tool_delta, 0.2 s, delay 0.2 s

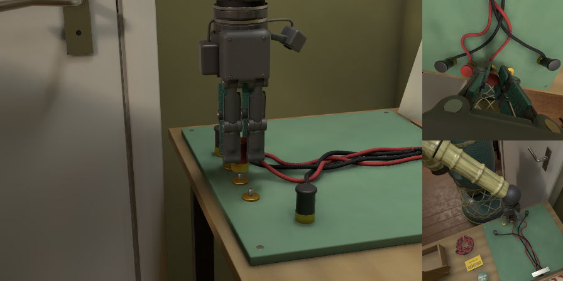R 34 269 696, 1 100 0, 12 -1 -99, 19. Camera 323, -1 36 93, 100 2 0

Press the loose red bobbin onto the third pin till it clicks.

R499497501500500499489
